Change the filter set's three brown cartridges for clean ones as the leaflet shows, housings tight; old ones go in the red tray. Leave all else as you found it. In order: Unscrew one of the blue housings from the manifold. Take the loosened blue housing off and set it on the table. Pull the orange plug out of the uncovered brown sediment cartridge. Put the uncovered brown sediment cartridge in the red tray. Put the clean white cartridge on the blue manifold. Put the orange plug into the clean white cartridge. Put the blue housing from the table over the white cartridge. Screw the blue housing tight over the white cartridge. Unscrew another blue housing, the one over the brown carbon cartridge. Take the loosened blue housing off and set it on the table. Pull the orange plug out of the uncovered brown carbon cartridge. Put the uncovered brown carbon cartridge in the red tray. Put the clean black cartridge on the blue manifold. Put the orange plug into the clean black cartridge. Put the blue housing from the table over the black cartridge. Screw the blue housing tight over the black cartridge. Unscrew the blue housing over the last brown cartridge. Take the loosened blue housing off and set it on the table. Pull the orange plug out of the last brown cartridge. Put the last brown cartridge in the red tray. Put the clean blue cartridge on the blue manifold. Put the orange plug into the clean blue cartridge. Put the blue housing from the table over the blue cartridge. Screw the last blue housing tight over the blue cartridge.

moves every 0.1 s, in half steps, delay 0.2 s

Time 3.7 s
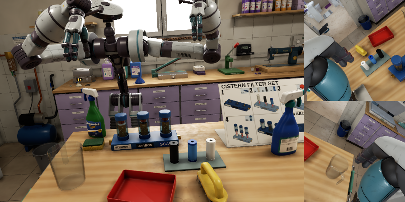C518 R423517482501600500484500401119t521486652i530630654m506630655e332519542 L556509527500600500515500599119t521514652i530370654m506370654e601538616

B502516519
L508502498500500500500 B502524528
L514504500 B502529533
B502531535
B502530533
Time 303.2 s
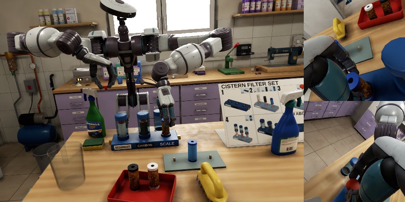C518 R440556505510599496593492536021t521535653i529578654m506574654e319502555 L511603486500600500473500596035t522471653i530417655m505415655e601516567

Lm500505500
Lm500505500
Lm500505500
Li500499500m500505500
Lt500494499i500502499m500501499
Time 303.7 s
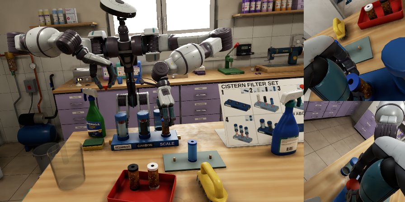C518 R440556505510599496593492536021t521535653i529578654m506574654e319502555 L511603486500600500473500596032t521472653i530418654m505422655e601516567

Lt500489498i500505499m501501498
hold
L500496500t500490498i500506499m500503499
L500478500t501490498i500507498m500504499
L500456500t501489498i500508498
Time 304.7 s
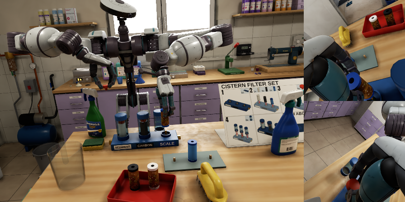C518 R440556505510599496593492536021t521535653i529578654m506574654e319502555 L510585481500600500475500597027t521469653i530419654m505425654e601508567

L488478374500516500500t502482496e455490449
Rm500499500 L490492368500516500500e447498443
L490496368498518500500e445506443
L490498370498518500500e441510443
L490502370496516502500e435514441
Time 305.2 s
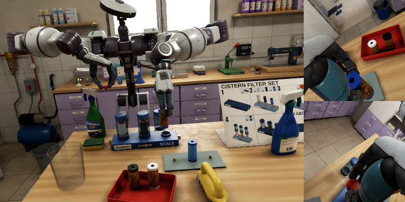C518 R440556504510599496593492536021t521535653i529578654m506574655e319502555 L507578452501600501488499599026t522468653i530419655m506425654e591505557

L490500366496516502500e427514441
L492504368496516500500e419522439
L490510370496516500500e411532440
L492520376496516500500e403540440
L492540396496514500500e405550448
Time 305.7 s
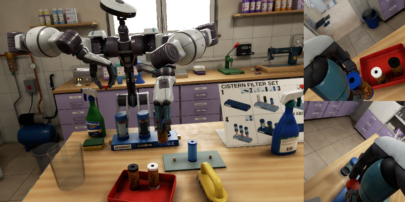C518 R440556505510599496593492536021t521535653i529578655m506574655e319501555 L504578418500600501504499600026t522468653i530419655m506425654e572508541

L495556418496510500500e415554459
L497566446496506500500
L501570470
L502558488496500498500
L502546498
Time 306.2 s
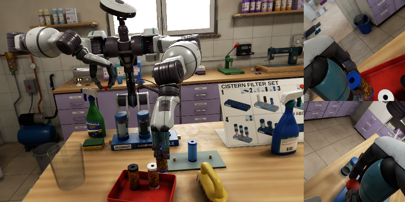C518 R440557505510599496593492536021t521535653i529578655m506574655e319502555 L502591396499600501514499599026t522468653i530419655m506425654e548520528

L500526500
L500512500
hold
Lt501483496i500513496
L500504500
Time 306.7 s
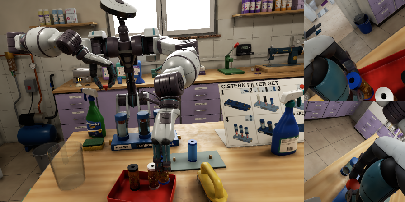C518 R440556505510599496593492536021t521535653i529578655m506574655e319502555 L502598395500600500514500599026t522468653i530419655m506425654e545526527

L504520502
L504538502
L504550502
L500548500e490520498
L500538500e490514498
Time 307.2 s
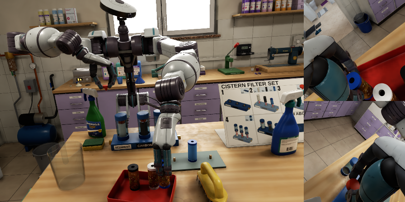C518 R440556505510599496593492536021t521535653i529578655m506574655e319502555 L503604395500600500514500599026t522468653i531419655m506425654e545529527

L498528500e492512498
L500516502
hold
hold
hold
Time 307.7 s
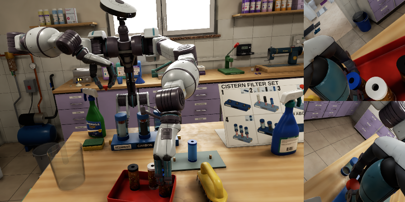C518 R440556505510599496593492536021t521535653i529578655m506574655e319502555 L503611395500600500514500599026t522468653i531419654m506425654e543533527

L502502500500502500500t501487497i499510497m500503498
Lt500496499i500503499m500501499
L500500500t500501500i500499500m500499500
hold
Lt500501500m500499500
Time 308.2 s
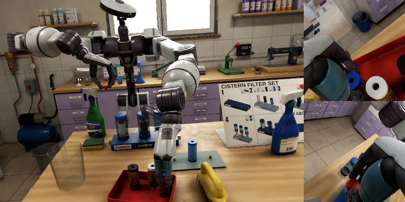C518 R440556505510599496593492536021t521535653i529578655m506574655e319502555 L503612395500600500515500599027t521469653i531418654m506424654e543533527

L500496498i500499500m500499500
L500478500t500503500i500497500m500497500
L502458502t500506500i500493500m500491500
L512438518500496500500t500508500i499492500m500487500
L525436542500494500500t500504500i499495500
L549446571500490500500t500501500e609444546
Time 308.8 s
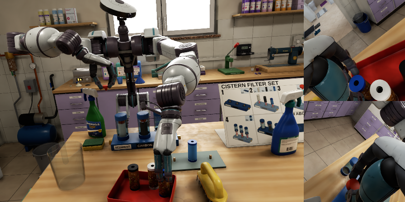C518 R440556505510599496593492536021t521535653i529578655m506574655e319502555 L503606395500600500515500599039t521474653i531412655m506417654e544531528

L568468595502488502500t500498500e625450562
L576486607502488502500e625462574
R502502500500500502500 L574498609502488502500e613474574
R500498498 L566496599502488500500
L560500589504488500500
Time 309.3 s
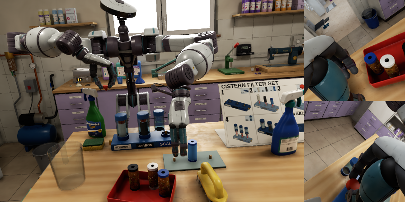C518 R440556505510599496593492536021t521535653i529578655m506574655e319502555 L518596417500600498505501600046t521476653i530409655m506409654e572518540

L549500575504490502500
L543500563504492502500
L535500549504494500500
L527500538502496500500e527492530
L512500520502498500500
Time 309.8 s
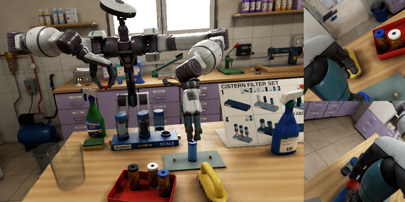C518 R440556505509600496593493536021t521535653i529578655m506574655e319501554 L533595438500600499495501600046t521475653i530409655m506409654e595516559

hold
L498502500
hold
L500504500
L500522502
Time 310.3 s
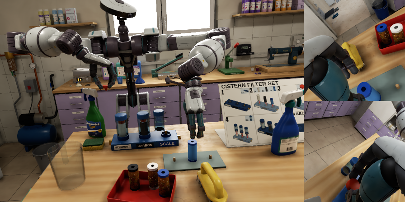C518 R440556505509600496593493536021t521535653i529578655m506574655e319501554 L535595441500600500494500600046t521475653i530409655m506409654e596515561

L500542504
L500554502
Rt500508498i500493498 L500554498
L500548498e494514492
L500536500
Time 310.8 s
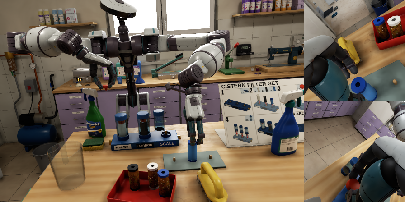C518 R440556505509600496593493536021t521535653i529578655m506574655e319501554 L534605441500600500494500600046t521475653i530409655m506409654e596520560

L500516502
L500506502
hold
hold
Lt500498500i500502500m500502500
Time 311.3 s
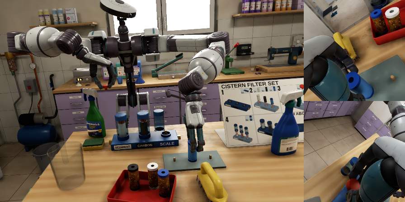C518 R440556505509600496593493536021t521535653i530578654m506574655e319501554 L535610441500600500494500600046t521475653i530409655m506409654e595521560

Lt500495500i500505500m500505500
Li500505500m500505500
Lt500496500i500505500m500505500
Lt500496500i500505500m500505500
Li500505500m500505500
Lt500496500i500501500m500505500
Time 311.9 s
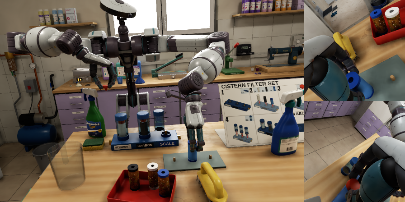C518 R440556505509600496593493536021t521535653i530578654m506574655e319501554 L535610441500600500494500600036t522471653i530414655m506414654e595521560

Lt500501500m500505500
Lm500505500
Lm500505500
Lt501491499i500505499m500501500
Lt501484497i500509498m500501499
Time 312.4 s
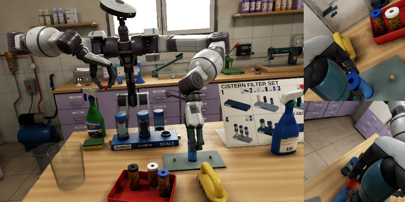C518 R440556505509600496593493536021t521535653i530578654m506574655e319501554 L534610441500600500494500600031t521470653i530416655m506422655e595521560

L500496500t501489498i500506499m500500499
L498478500t501490497i500507498m500502498
L496454504500498500500t501488497i499509498m500504498
Rt502508499m500498499 L486438526500496500500t501487497i499510497
L471432555500492500500e520466526
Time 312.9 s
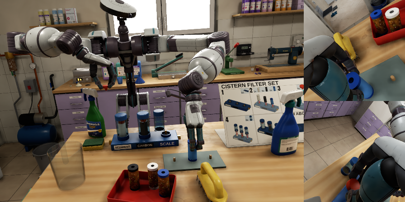C518 R440556504509600496593493536021t521535653i530578654m506574655e319501554 L534609441500600500494500600028t521467653i530417655m506421655e595520560

L453436585500490500500e525466532
L442444603502486500500t502485496i500511497m501504498e523474530
L440460611502484500500t502483496i500512497m501505498e518484526
L440464607502486500500t502482495e512484520
L444476599504488500500i500513497e506486510
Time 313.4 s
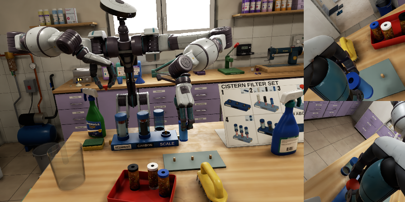C518 R440556505509600496593493536021t521535654i530578654m505574655e319501554 L526593457500600499486501599027t521467653i530417654m505422654e601513567

L452488589504488500500e498492500
L461508573504490498500e498502496
L469518553502492500500e494506492
L483534530e494512490
L494532510
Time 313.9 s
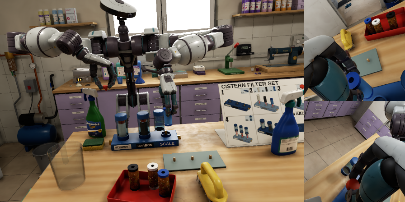C518 R440556505509600496593493536021t521535654i530578654m505574655e319501554 L513587482500600499475501597026t521467653i531417655m506422654e603511570

L500518500
L500506500
hold
hold
L500502500
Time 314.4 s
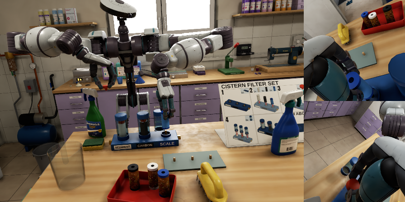C518 R440556504509600496593493536021t521535654i530578654m505574655e319501554 L511593486500600500473500596026t521467653i531417655m506422654e602514569

L500506498
L500510498
L500510500
L498510500
L498510500
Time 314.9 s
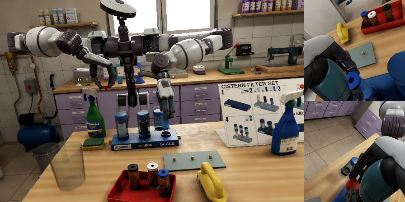C518 R440556505509600496593493536021t521535654i530578654m505574655e319501554 L510594486500600500473500596026t521467653i531417655m506422654e602514568

L500512498
L500512498
L500512500
L500512502
L500512500t503483496i499513496
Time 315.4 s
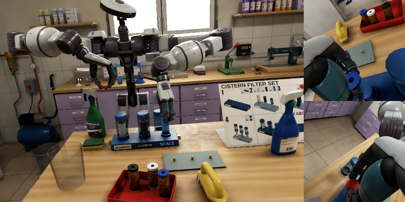C518 R440556505509600496593493536021t521535654i530578654m505574655e319501554 L510597486500600500473500596026t521467653i531417655m506422654e602516568

L500512500
L500512500
L500512500
L500512500
L500512500e496498496
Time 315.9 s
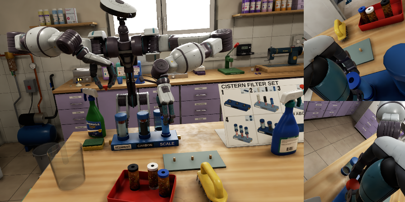C518 R440556505509600496593493536021t521535654i530578654m505574655e319501554 L510601486500600500473500596027t522467653i530417655m506422654e602518567

L500512500
L500510500
L500510500
hold
L500500498
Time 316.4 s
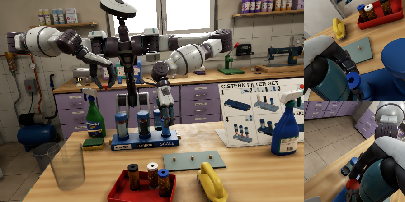C518 R440556505509600496593493536021t521535654i530578654m505574655e319501554 L510603486500600500473500596026t521467653i530418654m506422654e601518567

hold
hold
hold
hold
hold
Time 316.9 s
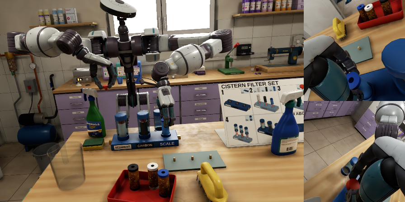C518 R440556505509600496593493536021t521535654i530578654m505574655e319501554 L510603486500600500473500596026t521467653i530418654m506422654e601518567

Lm500504499
L498502500500500498500t501492498i500506498m500502499
Lt500501500i500499500m500500499
Rt500508498m501499500 Lm500499500
L500500500i500499500
Lt501500500i500499500m500499500
L500496500t500501500i500499500m500498500
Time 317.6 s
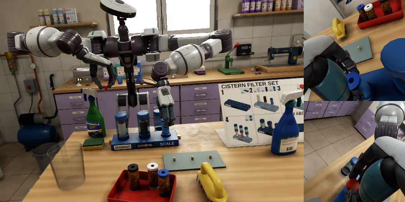C518 R440556505509600496593493536021t521535654i530578654m506574655e319501554 L510603486500600500473500596030t521469653i530416654m506422654e601518567

L500478500t500505500i500495500m500493500
L502456502t500508500i500493500m500488500
L514430510t500506500
R504502500500498500500 L530414521t500502500i500498500e529464544
R524506496500484500500 L557410539e543464571
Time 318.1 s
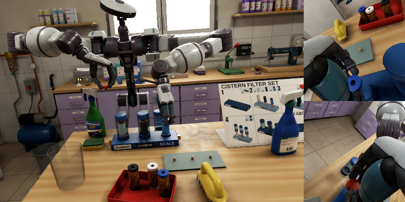C518 R440556504509600496593493536021t521535653i530578654m506574655e319501554 L510599486500600500473500596040t521473653i530411655m506414654e602516568

R548514489500468500500 L577414553m500500501e556474597
R576524479500452500500 L591422562e562486617
R594528472500440502500t502510498i500492498m500498499 L597426564
R604530470500432502500t502511497e650526405 L597428564
R607532470500430502500t502512497i500491497m500497499e669524413 L597428564
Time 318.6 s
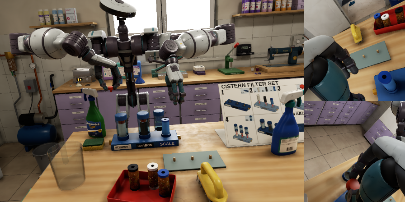C518 R451560502511599499580492559021t521535653i530578654m506574655e337505540 L528574498500600499473501596046t521475653i530409655m506409655e617509595

R607532470500428500500i499491497e679524427 L595426566
R610528472498428500500e687518443 L591426564
R608532472498430502500e691518459 L585436561
R606532472496430502500e696516475 L577444553
R604532470496432502500e694516493 L565452543
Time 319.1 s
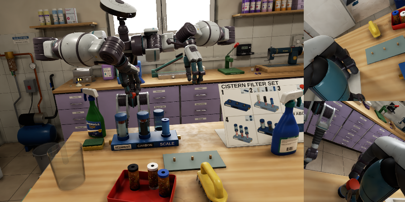C518 R479568494510599506528491596020t521535653i530578654m506574655e383512521 L553555515500600500473500596046t521475653i530409655m506409655e626515627

R600534472496436502500e692524509 L553458537500500500500
R588540476498442502500e678524521 L543468531
R576540481496448502500e663494533 L534472523
R556546487494462502500e625486532 L520484514
R536546489494476502500e584494527 L508492506
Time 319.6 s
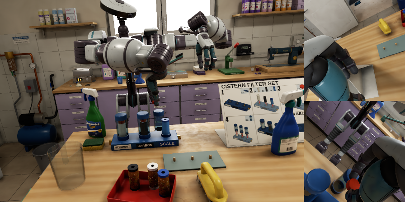C518 R504577487506599511471491595020t521535653i530578654m506574655e431517524 L568544525500600499473501596046t521475653i530409655m506409655e627521642

R514544492
R502534494
R496520496t501510498i500492498m500498499
Rt501508498i500493498m500499499
R500500500
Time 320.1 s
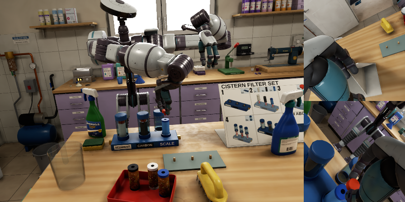C518 R511587485503599510457492590020t521535653i530578654m506574655e443519527 L570543526500600500473500596046t521475653i530409655m506409655e627521643

hold
R500500500500498500500
hold
R500502500
R500506500
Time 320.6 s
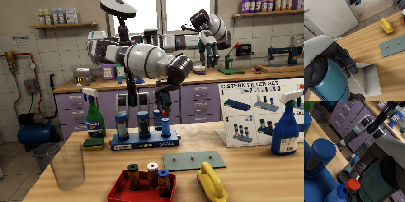C518 R511588485503600509457493590021t521535653i530578654m506574654e442519527 L570543526500600500473500596046t521475653i530409655m506409655e627521643

R500510500
R500512502e498516500
R500512502
R500512500
R500512498
